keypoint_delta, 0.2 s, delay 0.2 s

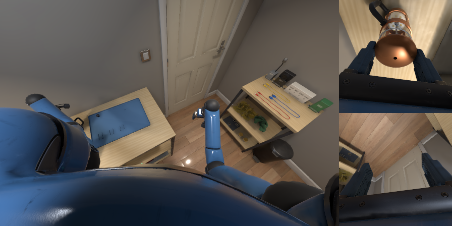R 224 715 386, 0 98 20, -100 -2 9, 94. L -736 700 349, -16 99 -6, 34 0 -94, 72. Base. Camera 1749, 0 86 51, 100 0 0

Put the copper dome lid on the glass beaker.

R500500500 L500527500497500508502500493 B500500500
